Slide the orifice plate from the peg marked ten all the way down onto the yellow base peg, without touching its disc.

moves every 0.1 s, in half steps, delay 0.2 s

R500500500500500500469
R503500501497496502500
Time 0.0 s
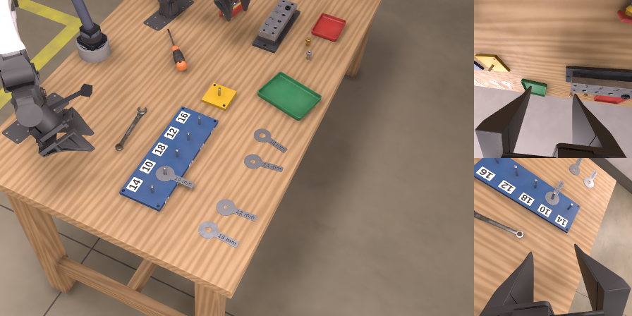C553 R430779471553583486518473405075 L520780602539582458563509577075

R507500500492488502500
R513498499481476504500
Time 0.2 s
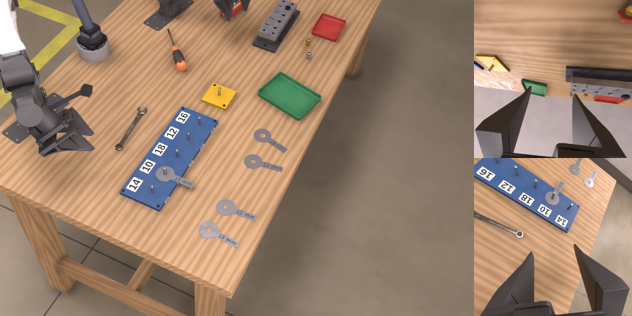C553 R430779471553583487519473406062 L520780602539582458563509577075

R521498497472464507500
R527496495466456509500
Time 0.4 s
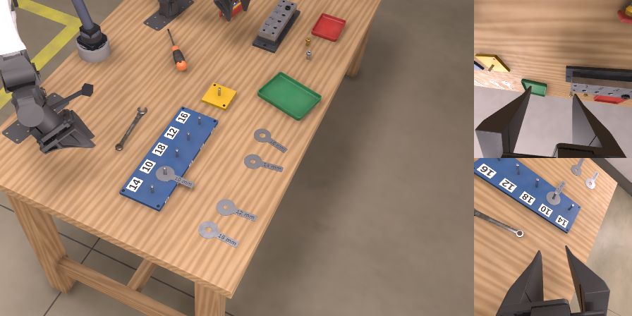C553 R431779471553584487523471407044 L520780602539582458563509577075

R530498496464454510500
R531500498463454508500
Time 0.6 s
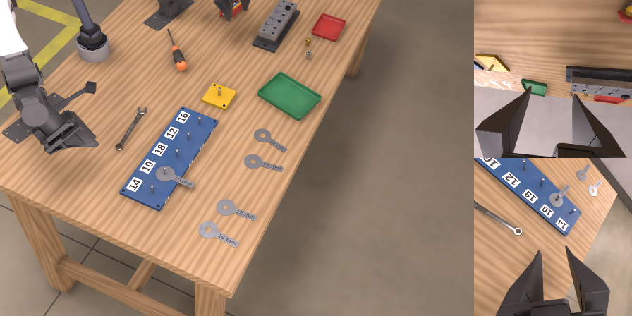C553 R433779471553584485536463414044 L520780602539582458563509577075

R531500498461452509500
R532500495461452509500
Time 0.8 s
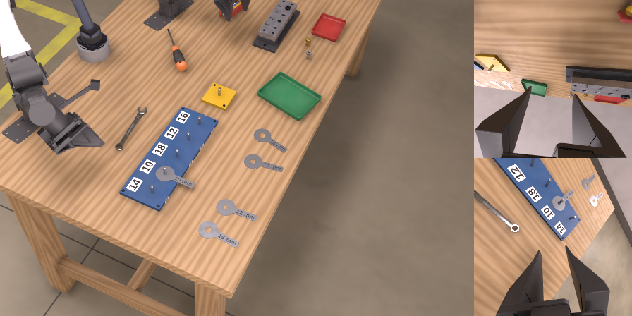C553 R435779471552584484549455425044 L520780602539582458563509577075

R533500492462452511500
R534502494462452511500
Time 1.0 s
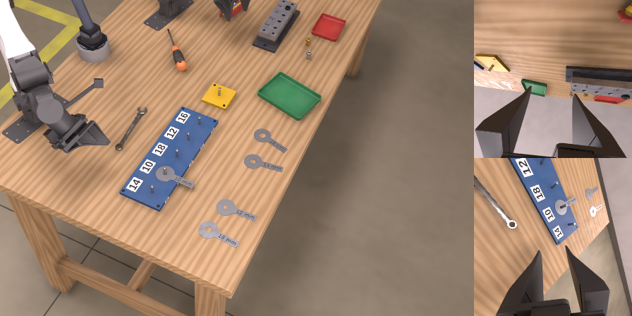C553 R438779471553583482561448440044 L520780602539582458563509577075

R534502494463454508500
R535504493463454508500
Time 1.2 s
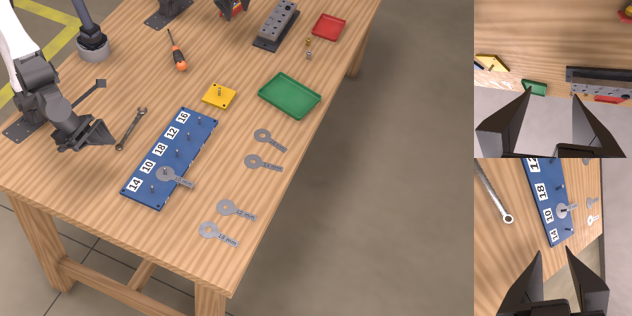C553 R441780470553583481572444458044 L520780602539582458563509577075

R537504492461452509500
R539506491461452509500
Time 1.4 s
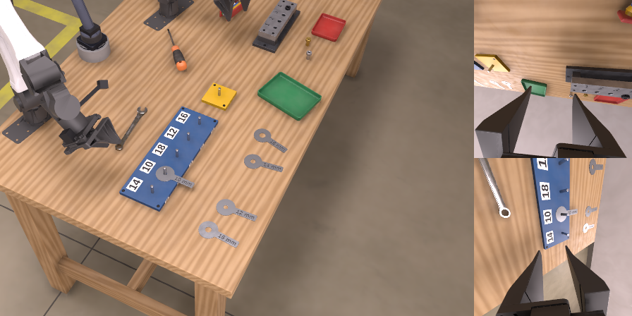C553 R444780470554582479578443476044 L520780602539582458563509577075

R541506490461454509500
R542506489461454509500
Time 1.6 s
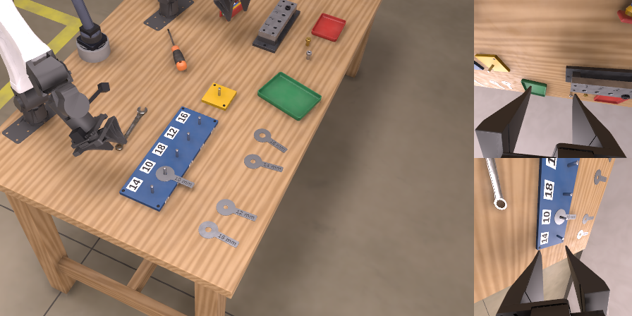C553 R447781470554581478582443496044 L520780602539582458563509577075

R543506491461454509500
R545506490460456507500
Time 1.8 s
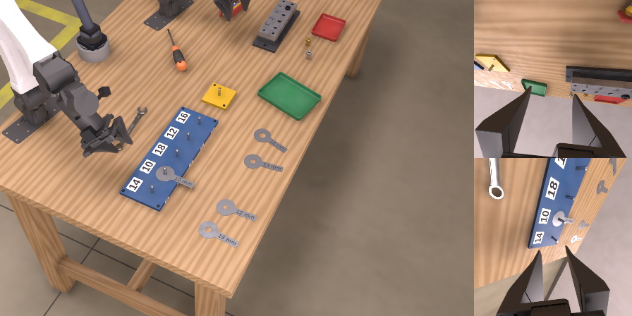C553 R451782469556580476583447516044 L520780602539582458563509577075

R549506489458454508500
R552506490458454508500
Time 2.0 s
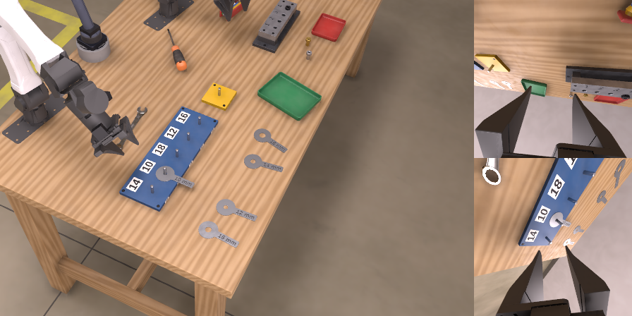C553 R454782468557578475581452534044 L520780602539582458563509577075

R556508488458454508500
R557512490458456508500
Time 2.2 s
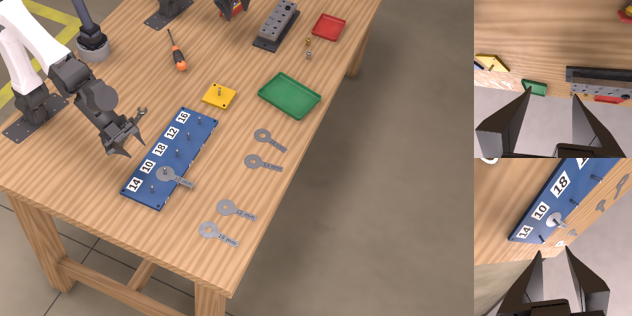C553 R459783467559577473576460552044 L520780602539582458563509577075

R560516492458456508500
R565522492458458508500
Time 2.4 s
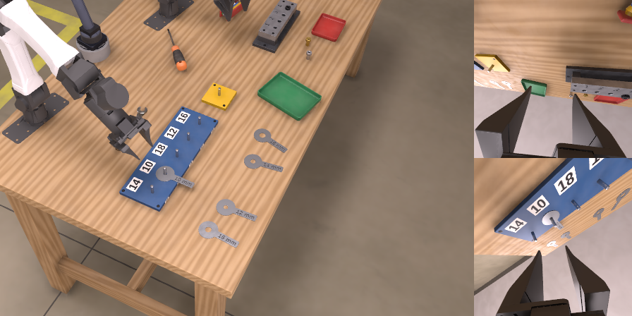C553 R464784466561575472568470567044 L520780602539582458563509577075

R568530490460460507500
R558534492469468507500
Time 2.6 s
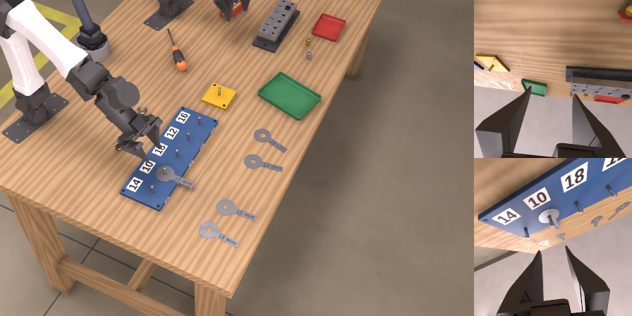C553 R469786466562573471558482580044 L520780602539582458563509577075

R538534494481480504500
R523524496489492502500
